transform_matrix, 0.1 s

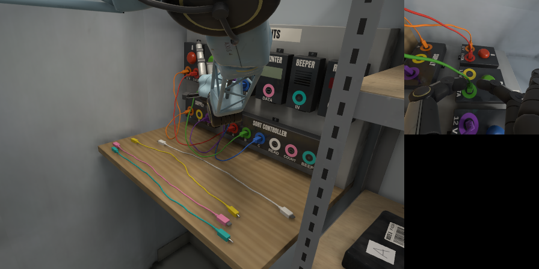R 859 197 245, 49 87 7, -8 -4 100, 18, tips 0 -22 158, 30 125 157, 0 20 160, -30 122 159. Camera 255 -535 447, 57 71 -40, 79 -62 3
matrix: -0.868 -0.080 0.490 0.859 0.494 -0.039 0.869 0.197 -0.051 0.996 0.074 0.245; gripper: 0.018; thumb: 0.000 -0.022 0.158; index: 0.030 0.125 0.157; middle: 0.000 0.020 0.160; ring: -0.030 0.122 0.159

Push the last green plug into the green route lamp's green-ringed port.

matrix: -0.868 -0.086 0.489 0.859 0.494 -0.041 0.869 0.197 -0.055 0.995 0.078 0.245; gripper: 0.013; thumb: 0.000 -0.018 0.158; middle: 0.000 0.016 0.160; ring: -0.030 0.125 0.157
